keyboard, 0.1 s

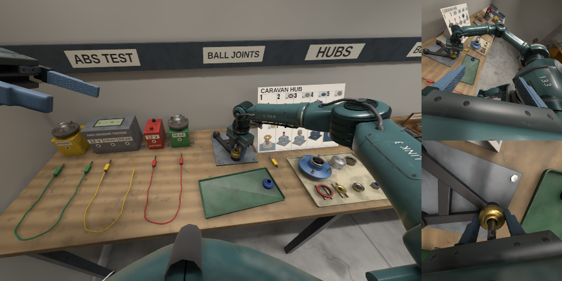R 117 493 476, -1 100 0, 60 0 -80, 51. L -211 101 218, 91 40 6, 19 -30 -94, 110. Base. Camera 539, 0 66 75, 100 0 0

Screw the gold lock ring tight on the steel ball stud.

R> z13
